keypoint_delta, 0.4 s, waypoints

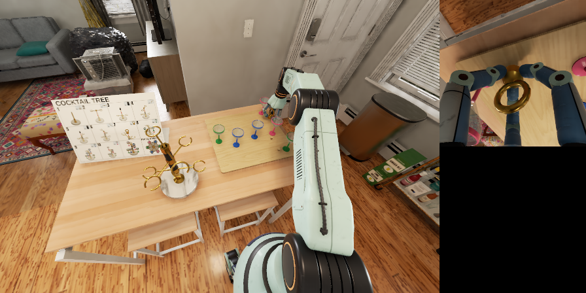R 300 610 707, -4 99 11, -56 7 -83, 22, tips 0 -18 145, 16 9 146, -18 10 145. Base. Head -16 52. Camera 1550, 0 79 62, 100 0 0

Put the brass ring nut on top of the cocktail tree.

R479363484488501490512500511t500516492i478488486m522487487 B500500500
